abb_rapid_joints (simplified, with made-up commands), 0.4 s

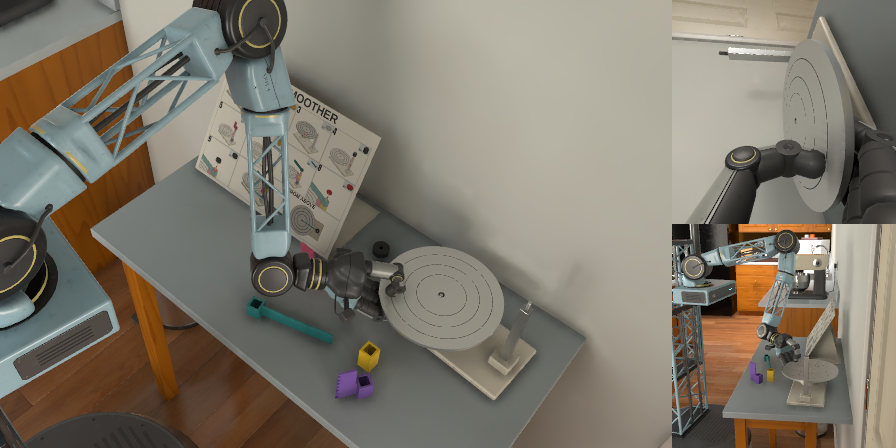R joints -11 72 -21 124 -147 78 26, 696 -248 914, 78 -59 -19, -14 14 -98, 1, tips 0 26 134, 30 50 179, 0 51 179, -30 51 178. Torso joints 640. Base. Camera 16 -740 2026, 45 48 -76, 77 -64 6
MoveAbsJ [-10.7,71.8,-21.0,123.8,-146.6,78.2,26.3], v10, fine, tool0;
g_MoveTo 0.9;
Set_thumb [0.0,26.3,133.9];
Set_index [30.3,49.6,178.8];
Set_middle [0.0,50.5,178.9];
Set_ring [-30.3,51.4,178.1];
Set_torso [639.7];
Set_base [0.0,0.0,0.0];

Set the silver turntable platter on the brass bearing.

MoveAbsJ [-11.1,72.3,-20.6,124.3,-145.8,79.4,26.6], v30, fine, tool0;
g_MoveTo 15.4;
Set_thumb [0.0,6.5,157.0];
Set_index [30.3,54.7,178.3];
Set_middle [0.0,55.9,178.4];
Set_ring [-30.3,56.8,178.1];
Set_base [-0.2,0.0,0.0];
